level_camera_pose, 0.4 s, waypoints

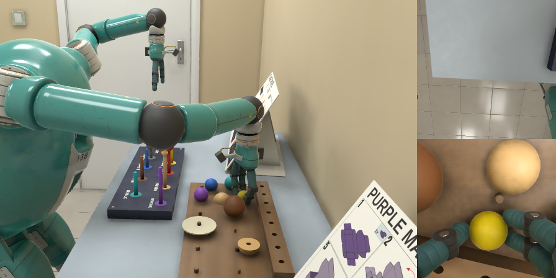R 108 485 970, 0 100 0, -32 0 95, 30, tips 0 -24 146, 12 23 147, -12 24 146. L -186 292 1503, 0 100 0, -1 0 -100, 126, tips 0 75 145, 12 -74 147, -12 -74 147. Base. Camera 508, 1 32 95, 100 -3 0
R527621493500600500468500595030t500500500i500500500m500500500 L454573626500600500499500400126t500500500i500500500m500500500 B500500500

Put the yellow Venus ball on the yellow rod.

R527620493500600500468500595013t500512495i500489497m500488497
